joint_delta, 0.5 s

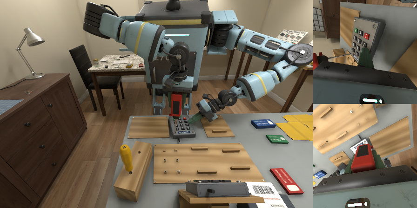R joints 123 3 -110 97 105 -70 -86, 392 51 186, 0 0 -100, -9 -100 0, 42. L joints 87 62 -121 127 32 -10 108, 306 126 35, 19 -75 -63, -14 61 -78, 0. Torso joints 476. Base. Camera 901 62 510, -83 -16 -53, -17 98 -3

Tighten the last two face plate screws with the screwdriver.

R498500497502495504505490 L498496500496501493501501 T499
